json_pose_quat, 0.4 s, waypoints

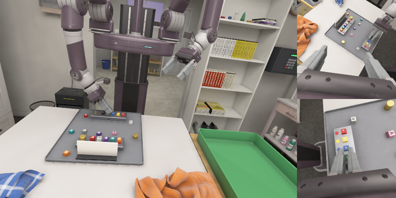R 293 -99 49, 0 60 -80, 100 0 0, 12. L 368 167 286, 30 -61 -73, -90 -43 -1, 94. Base. Camera 1004 2 433, -91 11 -39, 7 99 13
{"right": {"position": [0.293, -0.099, 0.049], "rotation": [0.223, -0.669, -0.671, -0.227], "gripper": 0.012}, "left": {"position": [0.368, 0.167, 0.286], "rotation": [0.191, 0.786, -0.498, 0.312], "gripper": 0.094}, "base": [0.000, 0.000, 0.000]}

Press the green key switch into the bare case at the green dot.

{"right": {"position": [0.293, -0.099, 0.042], "rotation": [0.223, -0.670, -0.671, -0.227], "gripper": 0.000}, "left": {"rotation": [0.192, 0.786, -0.498, 0.313]}}
